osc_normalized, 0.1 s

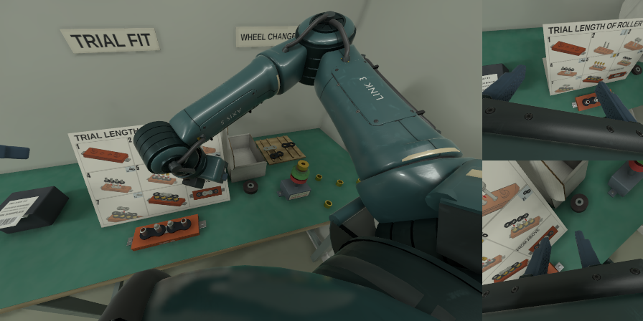R 395 -121 192, 35 -44 -83, -74 -67 5, 39. L 512 244 334, 56 -43 -71, -61 -80 1, 110. Base. Head -29 42. Camera 102 -40 510, 65 -35 -67, -48 -88 0

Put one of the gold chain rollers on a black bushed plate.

[-0.007, -0.115, -0.001, -0.017, 0.002, -0.110, 0.29, 0.000, 0.000, 0.000, 0.000, 0.000, 0.000, -1.00, 0.000, 0.000, 0.000, 0.000, 0.000]
